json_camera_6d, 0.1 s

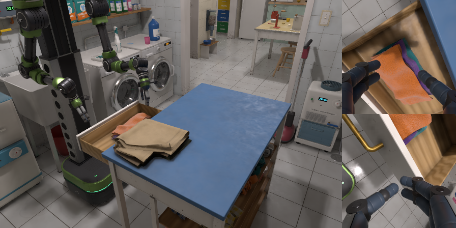R -519 34 1526, 49 87 10, 32 -7 -95, 3, tips 0 -9 144, 12 10 145, -12 10 145. L -159 -86 1580, 3 86 50, 34 46 -82, 63, tips 0 41 146, 12 -39 147, -12 -39 147. Base. Camera 1638, -3 -86 -51
{"right": {"position": [-0.519, 0.034, 1.526], "rotation": [0.812, -0.495, 0.310, 0.318, -0.071, -0.945], "gripper": 0.003, "thumb": [0.000, -0.009, 0.144], "index": [0.012, 0.010, 0.145], "middle": [-0.012, 0.010, 0.145]}, "left": {"position": [-0.159, -0.086, 1.580], "rotation": [0.941, -0.191, 0.278, 0.337, 0.465, -0.819], "gripper": 0.063, "thumb": [0.000, 0.041, 0.146], "index": [0.012, -0.039, 0.147], "middle": [-0.012, -0.039, 0.147]}, "base": [0.000, 0.000, 0.000]}

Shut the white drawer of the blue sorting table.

{"right": {"position": [-0.515, 0.053, 1.548], "rotation": [0.721, -0.523, 0.454, 0.389, -0.237, -0.890], "gripper": 0.003, "thumb": [0.000, -0.011, 0.145], "index": [0.012, 0.012, 0.146], "middle": [-0.012, 0.011, 0.146]}, "left": {"position": [-0.159, -0.086, 1.579], "rotation": [0.941, -0.191, 0.278, 0.337, 0.465, -0.819], "gripper": 0.063, "thumb": [0.000, 0.040, 0.146], "index": [0.012, -0.039, 0.147], "middle": [-0.012, -0.039, 0.147]}, "base": [0.000, 0.000, 0.000]}
